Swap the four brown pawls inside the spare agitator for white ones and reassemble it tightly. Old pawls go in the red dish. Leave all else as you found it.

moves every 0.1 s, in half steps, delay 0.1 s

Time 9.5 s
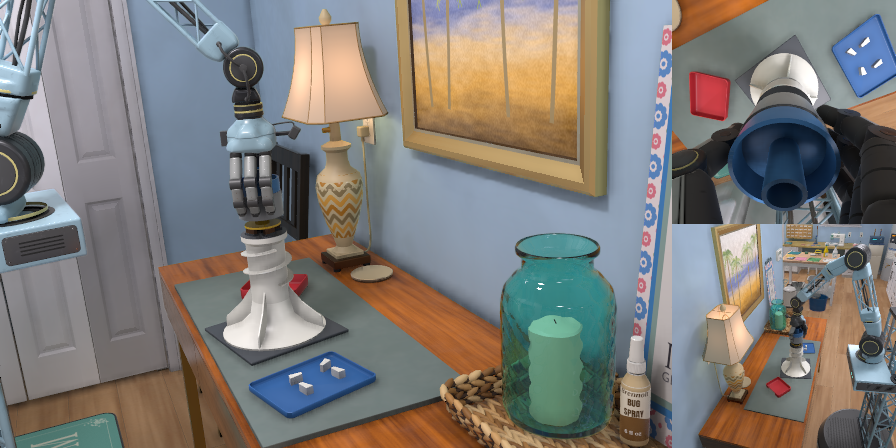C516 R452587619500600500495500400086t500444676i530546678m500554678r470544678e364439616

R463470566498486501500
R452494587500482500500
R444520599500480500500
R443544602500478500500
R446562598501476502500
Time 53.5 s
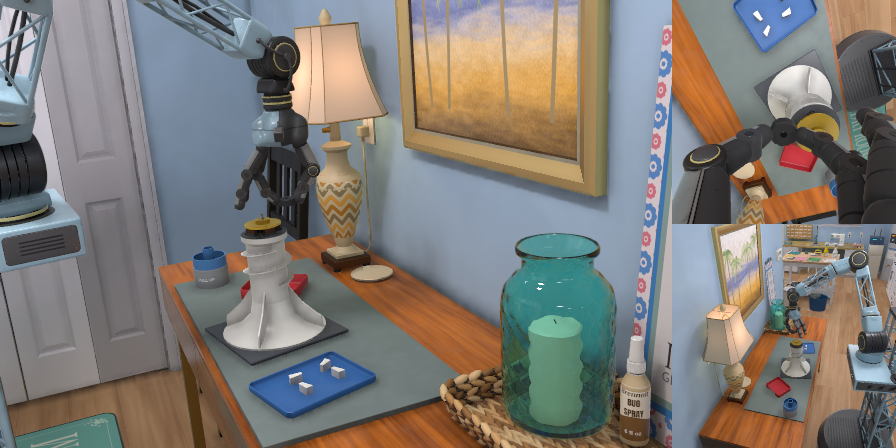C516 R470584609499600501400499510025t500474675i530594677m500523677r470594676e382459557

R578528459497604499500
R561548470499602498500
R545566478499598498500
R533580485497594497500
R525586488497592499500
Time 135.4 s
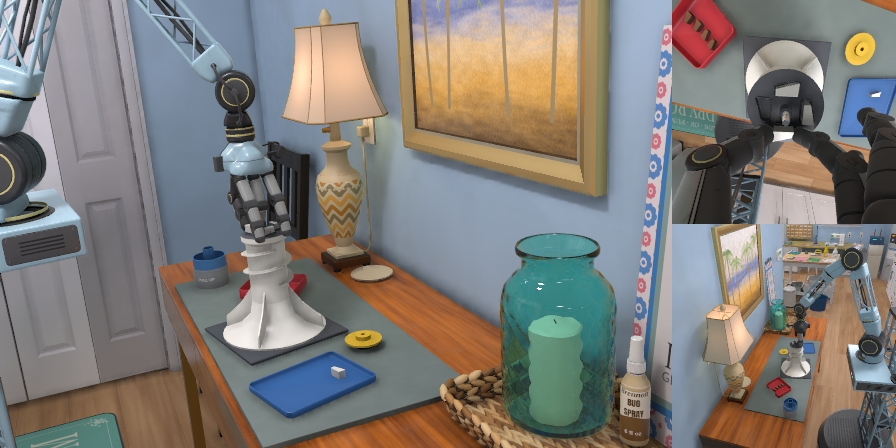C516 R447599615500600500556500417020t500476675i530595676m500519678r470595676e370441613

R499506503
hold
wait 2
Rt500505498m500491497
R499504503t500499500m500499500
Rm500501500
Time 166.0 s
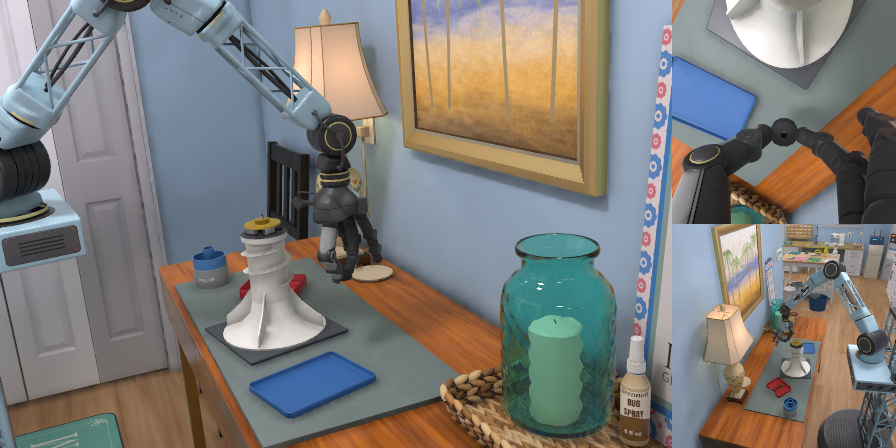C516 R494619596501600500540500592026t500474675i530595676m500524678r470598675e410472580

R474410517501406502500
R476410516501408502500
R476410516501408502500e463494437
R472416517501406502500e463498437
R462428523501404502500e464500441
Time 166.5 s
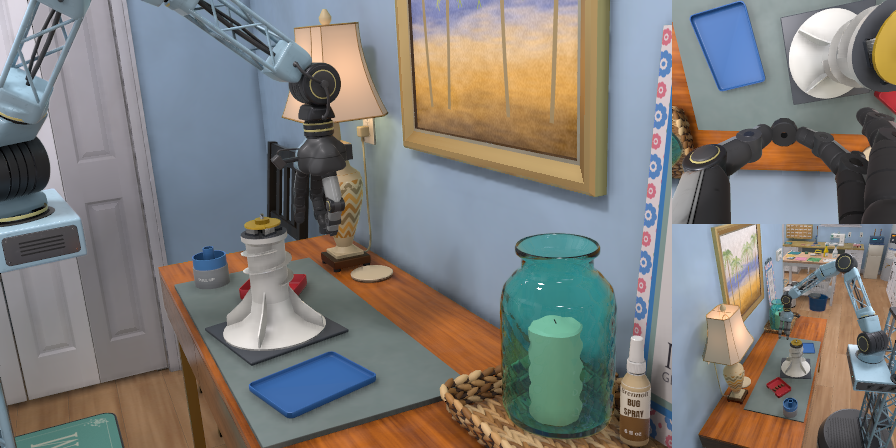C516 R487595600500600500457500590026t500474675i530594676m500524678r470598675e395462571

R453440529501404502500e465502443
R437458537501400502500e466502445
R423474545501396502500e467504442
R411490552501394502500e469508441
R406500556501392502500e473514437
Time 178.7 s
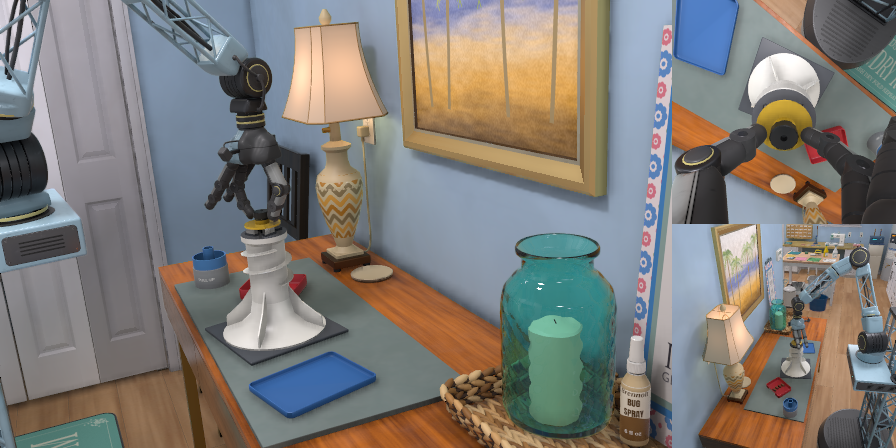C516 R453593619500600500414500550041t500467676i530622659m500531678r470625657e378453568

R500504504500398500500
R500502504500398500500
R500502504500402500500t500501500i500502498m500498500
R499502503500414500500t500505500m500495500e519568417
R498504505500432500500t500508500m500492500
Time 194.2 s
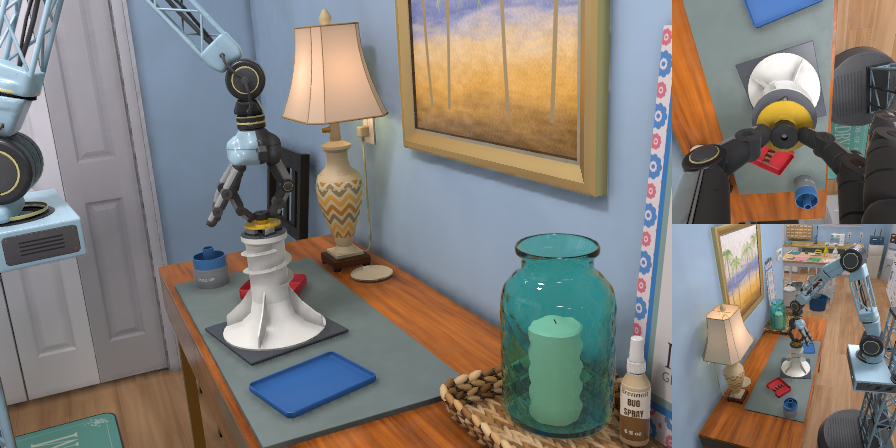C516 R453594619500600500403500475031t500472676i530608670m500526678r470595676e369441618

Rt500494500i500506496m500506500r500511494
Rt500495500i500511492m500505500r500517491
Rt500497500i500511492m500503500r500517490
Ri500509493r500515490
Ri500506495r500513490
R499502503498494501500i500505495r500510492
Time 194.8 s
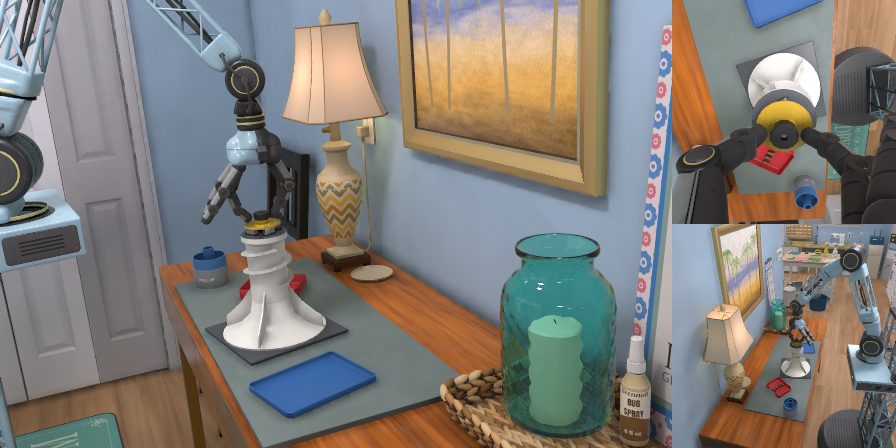C516 R453594619500600500403500475041t500467676i530619662m500531678r470614665e369441618

R499502503498468501500r500506495
R500502504500438500500i500504497
R499502503500418500500i500503497
R499502503500410500500i500504496r500501499
R499502503500408500500
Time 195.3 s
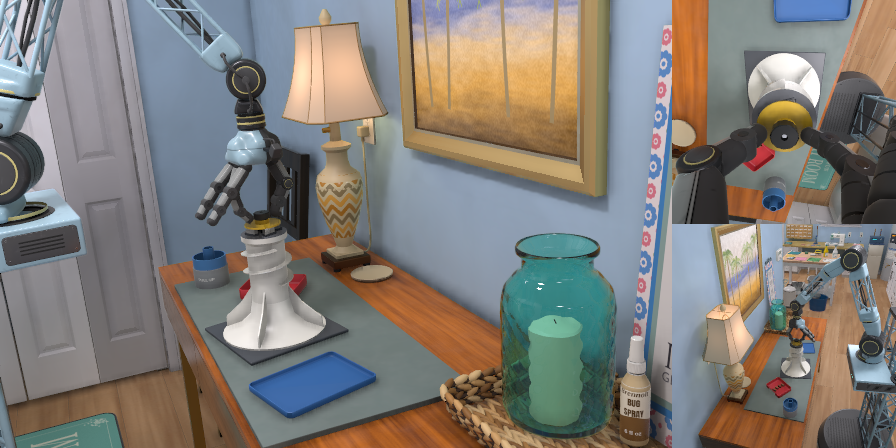C516 R453594619500600500415500447041t500467676i530622659m500531678r470624658e370441616

R498502505500406500500
R497502503500406500500e522508457
R497502503500406500500
R499502503500406500500
R500502504501406502500
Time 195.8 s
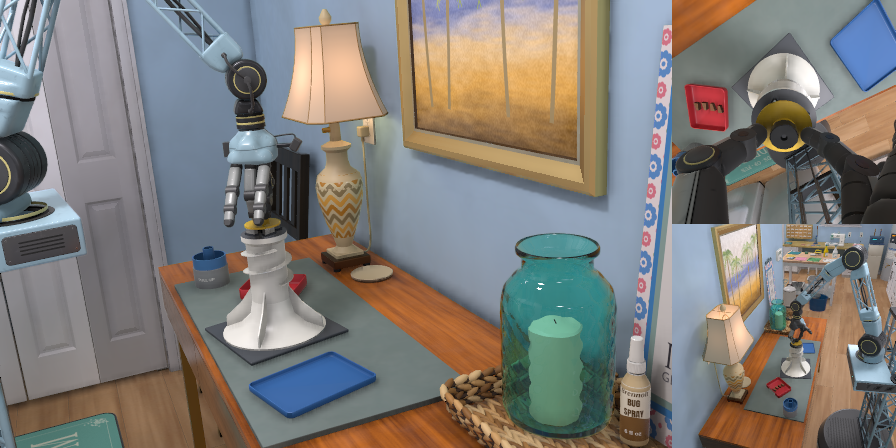C516 R453594619500600500493500400041t500467676i530625657m500531678r470625657e370441610

R500502504501408502500
R499502503500408500500
R499502503500406500500e519510454
R499502503500406500500
R499502503500406500500
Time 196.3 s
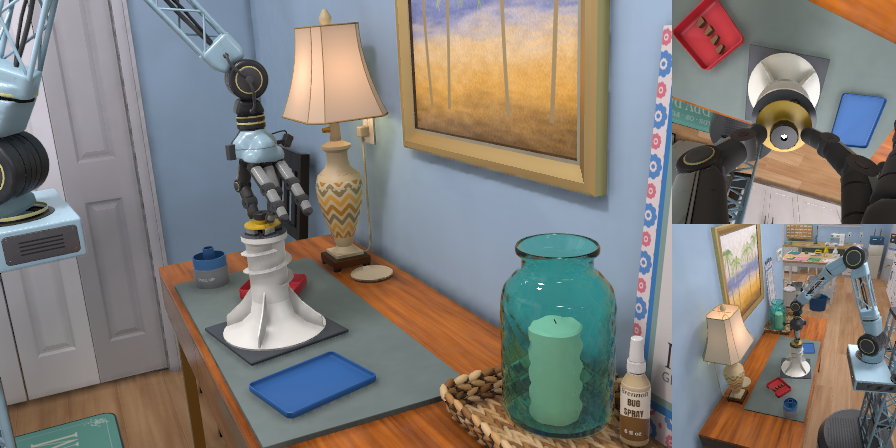C516 R453594619500600500565500424041t500467676i530625657m500531678r470625657e371442605

R499502503500406500500
R499502503500406500500e521512449
R499502503500408500500
R499502503500408500500
R499504503501406502500
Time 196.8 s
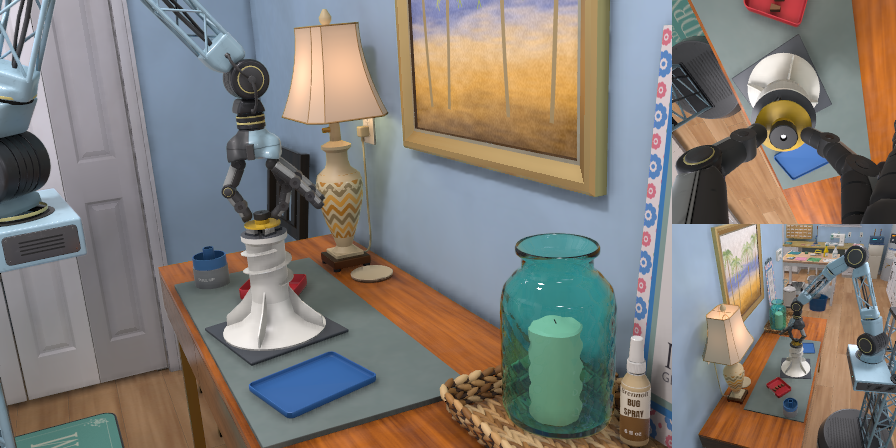C516 R453594619500600500600500508041t500467676i530625657m500531678r470625657e372442598

R499504503501404502500e522518440
R499502503500404500500
R499502503500404500500
R500502504500402500500e521522432
R500502504500402500500
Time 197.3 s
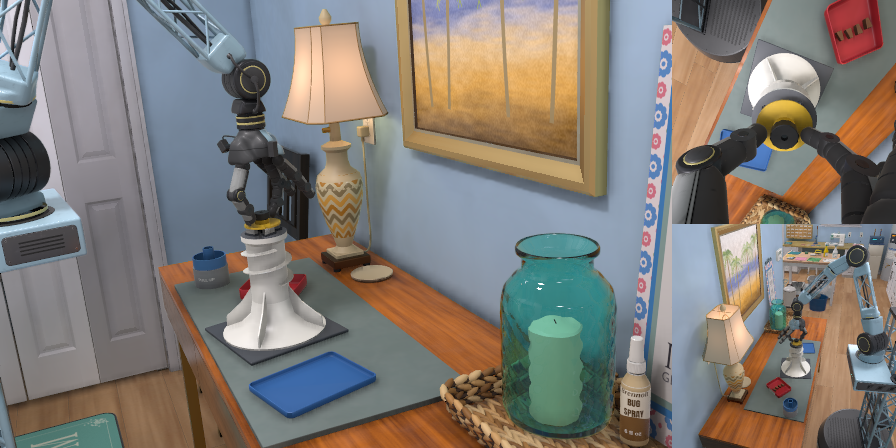C516 R453594619500600500557500582041t500467676i530625657m500531678r470625657e373444590

R499502503500402500500
R499504503500400500500
R500504504500398500500e521534417
R499502503500398500500
R501502502500400500500
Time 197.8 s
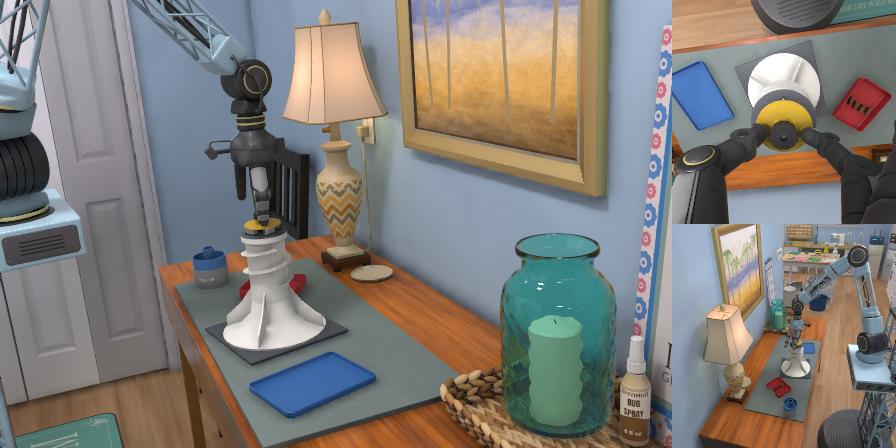C516 R453594619500600500469500595041t500467676i530625657m500531678r470625657e376448578

R499502503500400500500
R500504504500398500500e524552407
R498504505500398500500
R499504503500400500500
R500502504500404500500t500503500m500497500
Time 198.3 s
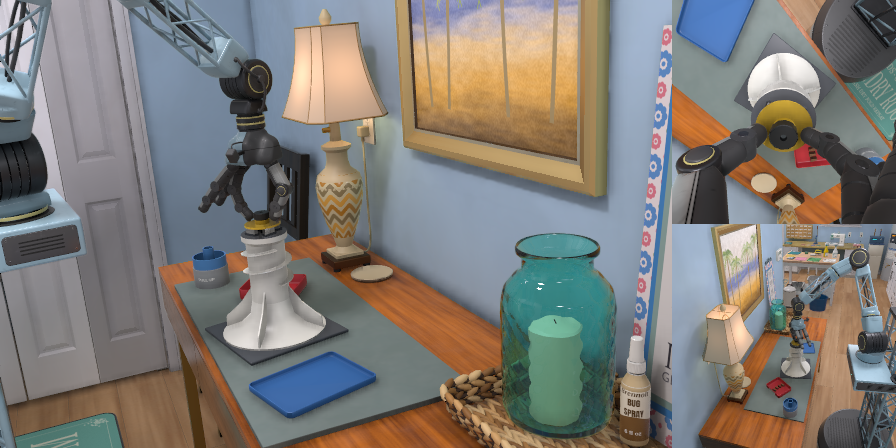C516 R453594619500600500405500532041t500467676i530625657m500531678r470625657e380456562

R500502504500414500500t500506500m500494500e520562415
R500502504500434500500m500495500
R499504503500466500500t500505500m500495500
R498502505500502500500t500505500m500495500
R498502505498538501500t500501500m500499500
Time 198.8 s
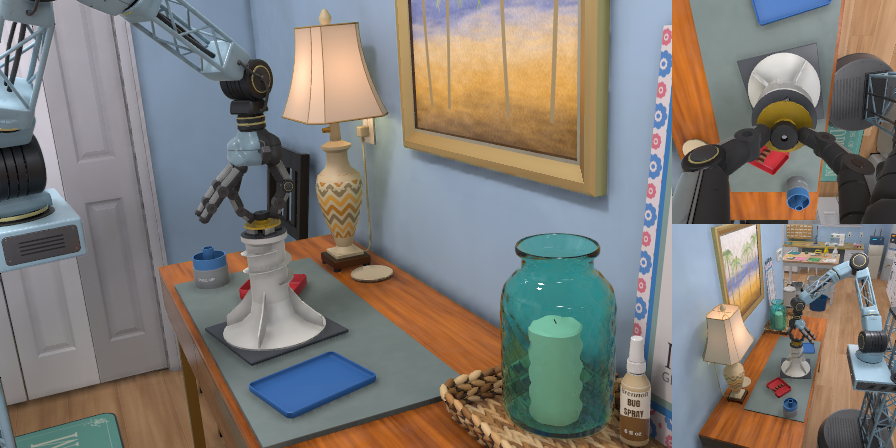C516 R453594618500600501406500467030t500472676i530625657m500526678r470625657e384465550

R498502505498568501500t500507498i500498502m500489496r500498502
R500502504500588500500t500516494i500494505m500475490r500494505
R499502503500598500500t500525489i500493506m500463482r500493506
R499500503500602500500t500524490i500492506m500465483r500492506e487480527
R499500503500602500500t500525490i500492506m500464483r500492506
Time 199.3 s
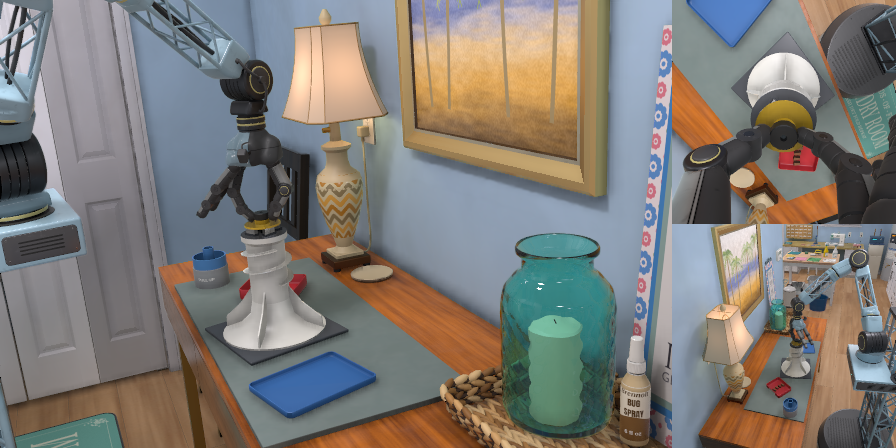C516 R453594619500600500402500518026t500474676i530621660m500523678r470621660e380456562

R499500503500602500500i500492506r500492506
R499500503498602501500i500492505r500492505
R499500503498602501500t500524490i500492505r500492505
R499500503497602499500i500492505r500492505e495492521
R499498503499602498500i500492505r500492505
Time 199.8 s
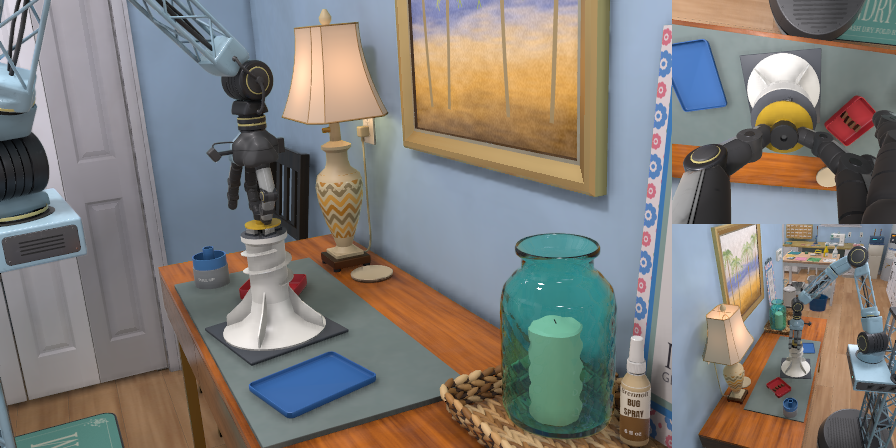C516 R453594619500600500465500594025t500475675i530608669m500523677r470608669e377449577

R499498503500600500500i500492504r500492504
R497500503500598500500i500493503r500493504
R499500503498598501500i500495502r500494503
R497498503498598501500i500496502
R497498503498598501500e506500509
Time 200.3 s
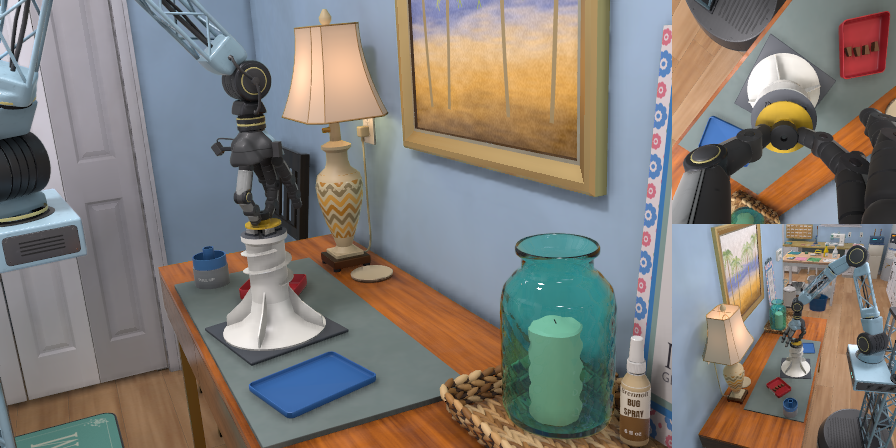C516 R453594619500600501553500585025t500475675i530597675m500523678r470597676e374445589

R497498503499596498500
R499500503500594500500
R500498504498594501500
R500498504498594501500
R500498504498594501500
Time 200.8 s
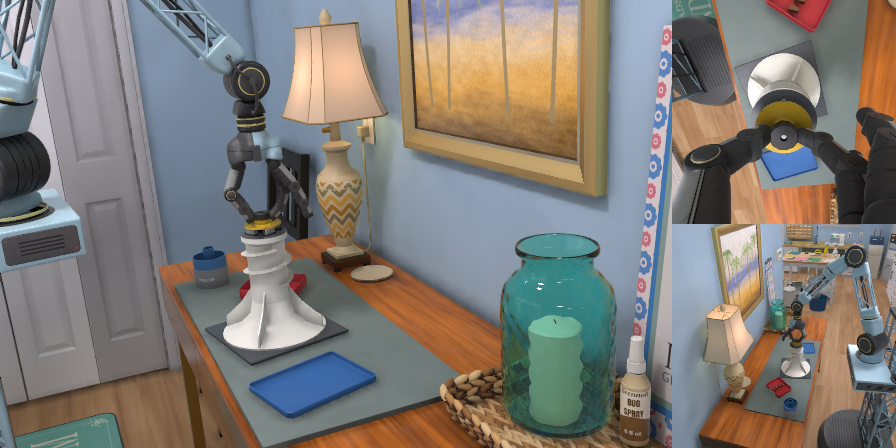C516 R453594619500600500599500513025t500475675i530594676m500523678r470595676e373443598

R500498504500594500500e511506500
R500498504500594500500
R500498504500594500500
R500498504498594501500
R500498504498594501500
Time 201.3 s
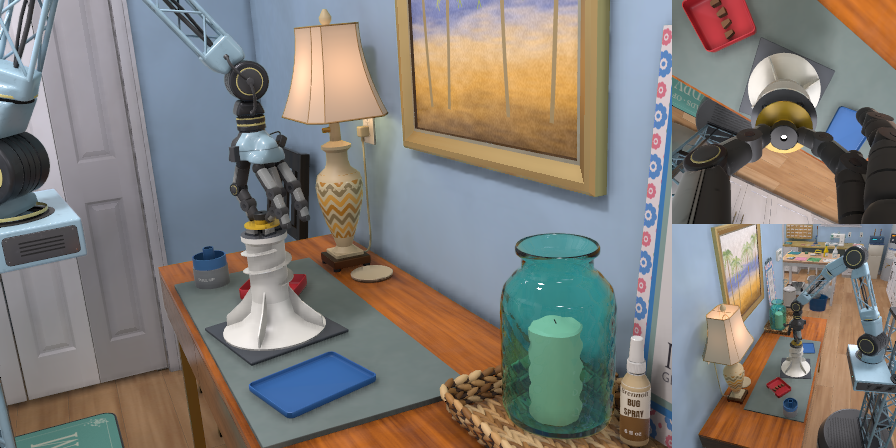C516 R453595619500600501580500440025t500475675i530594676m500523678r470595676e371442604

R500498504499594498500e514504499
R500498504499594498500
R499498503500594500500
R500498504500594500500
R500498504500594500500
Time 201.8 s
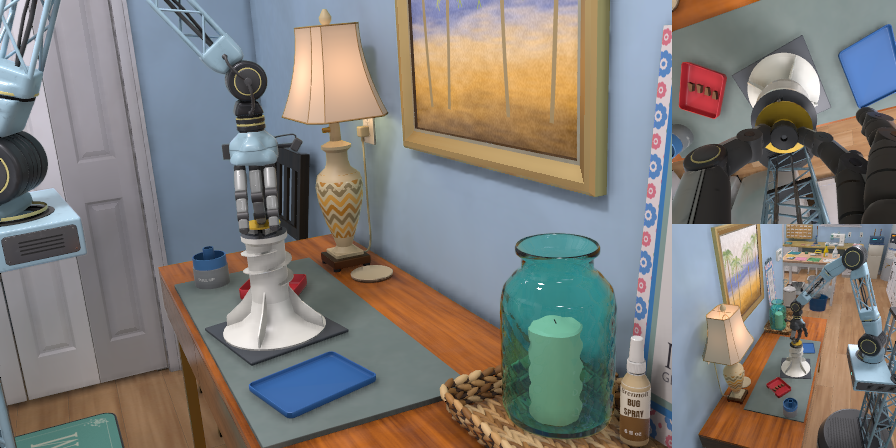C516 R453595619500600500506500400025t500475675i530594676m500523678r470595676e371441610

R499498503500594500500
R499498503500594500500
R499498503500594500500e515508500
R499498503498590501500
R499498503498582501500
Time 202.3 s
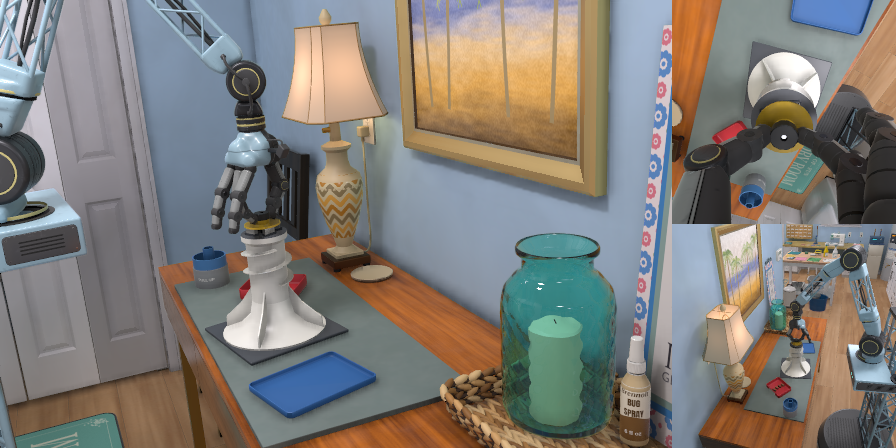C516 R453595619500600500428500430025t500475675i530594676m500523678r470595676e370441616

R499498503499560498500
R499498503499530498500
hold
hold
hold
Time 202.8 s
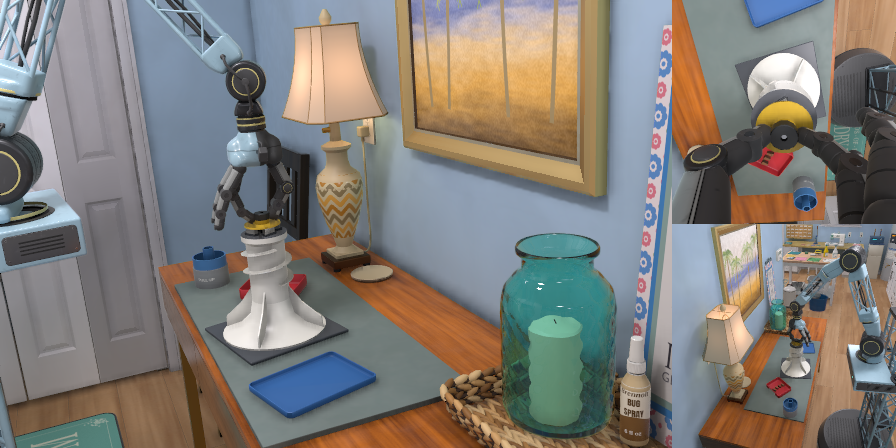C516 R453595619500600500403500474025t500475675i530594676m500523678r470595676e370441619

hold
Rt500512496m500481493
Rt500499500m500499500
Rm500501500
R499498503
Rt500500499
Rt500499499m500500499
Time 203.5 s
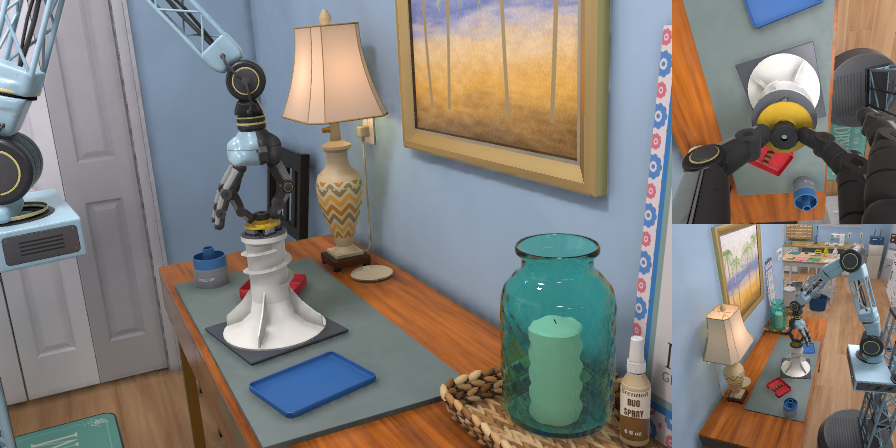C516 R453594619500600500403500475030t500473676i530594676m500526678r470595676e370441619

Rt500495500i500502499m500504500r500502499
Rt500491500i500515492m500508499r500515492
Rt500493501i500520489m500507500r500522487
Rt500496501i500520488m500504500r500522486
Ri500515489m500501500r500514489
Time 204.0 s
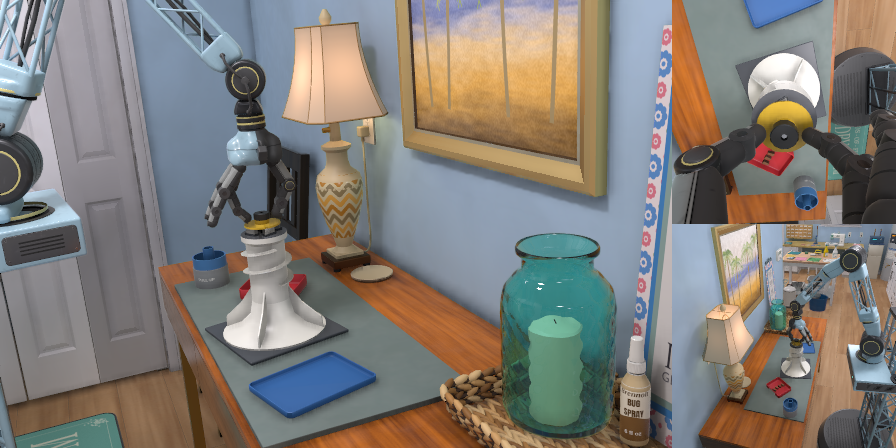C516 R453594619500600500403500475045t500465676i530610668m500533678r470612667e370441619

Ri500510492r500508493
Ri500507494r500505496
Rr500504497
hold
Ri500501499
R499496503
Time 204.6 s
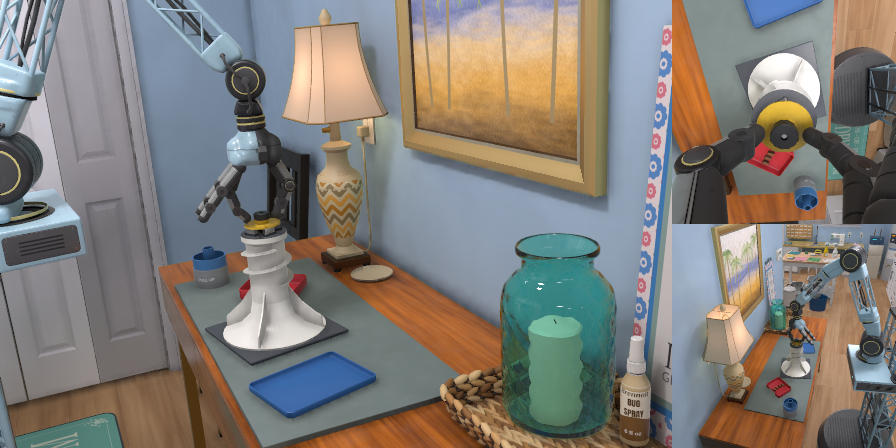C516 R453594619500600500403500475046t500464676i530624658m500533678r470625657e370441619

R499488503
R497478508500498500500
R489470517500492500500
R480474536500484500500t500497499m500503500
R469488557500474500500t500493499m500507500
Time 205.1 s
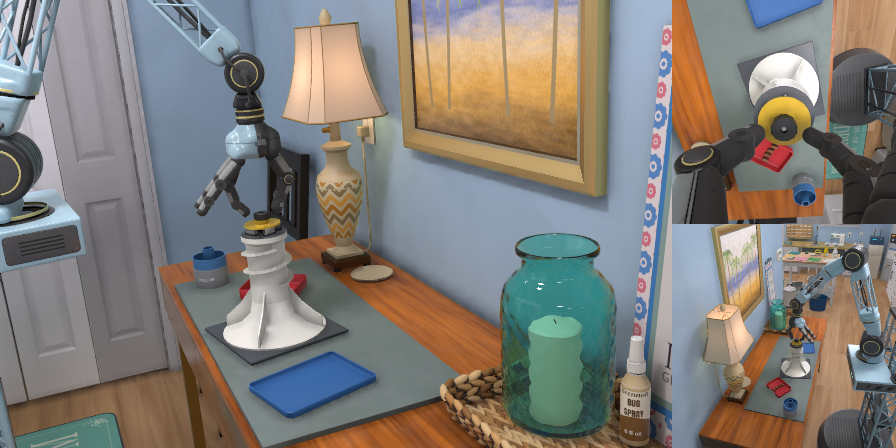C516 R452590620500600500404500473046t500464676i530624657m500533678r470625657e366440618

R458508579500462500500t500490500m500510500
R447526594500452500500t500489500m500511500
R439538603498448501500t500488500m500511500
R441542607499446503500t500488500m500511500e523508510
R441542607501446502500t500487500m500512500
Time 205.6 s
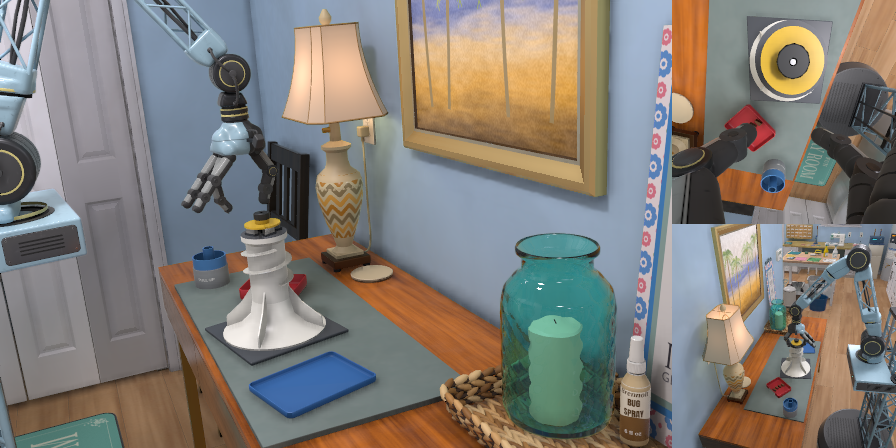C516 R441592640501600500419500441070t500453676i530624657m500546678r470625657e362439622

R442540604503448501500t500487500m500512500
R438540606500448500500t500488500m500512500
R439542608500446500500t500488500m500511500
R439542608501446502500t500488500m500511500
R440542605501448502500t500487500m500511500e532516522
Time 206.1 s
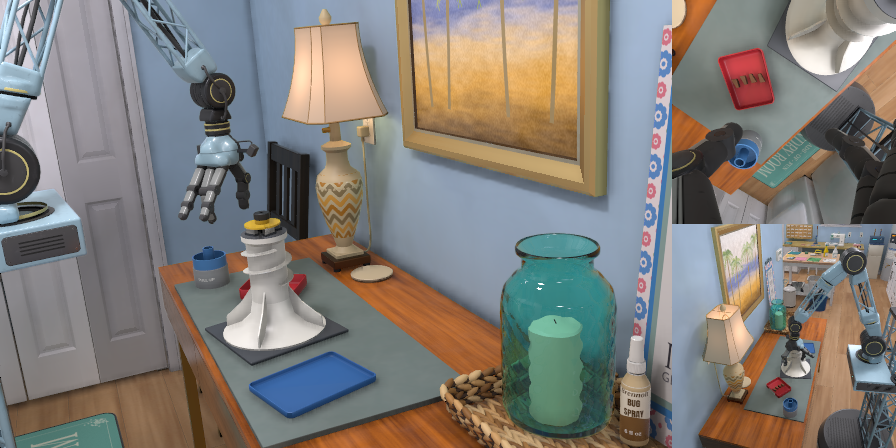C516 R427601664500600499453499412103t500437676i530624657m500562678r470625657e366442632

R440542605502448499500t500490500m500508500e533518524
R440542605503448501500t500494500
R441544602503446501500t500498500
R442548600501446502500
R451550588500450500500
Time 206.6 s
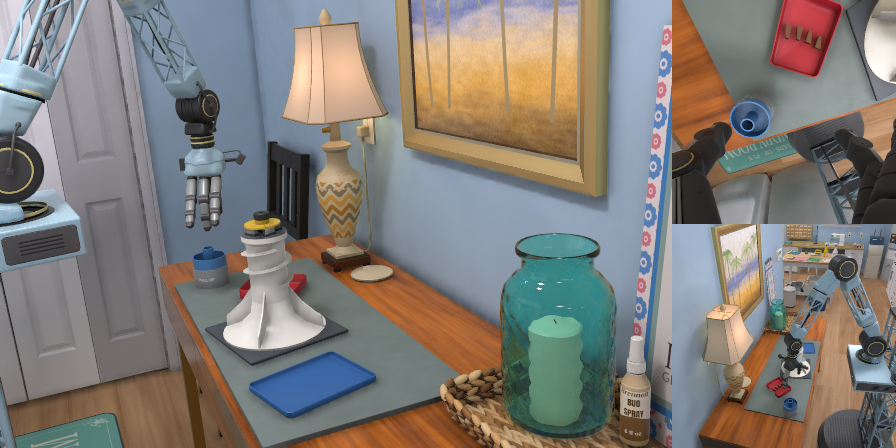C516 R410613694500600500505500400129t500423676i530624657m500575678r470625657e372448647

R462552568502456499500
R474548544503466501500
R486540520503478501500
R494526507502488499500
R497512503
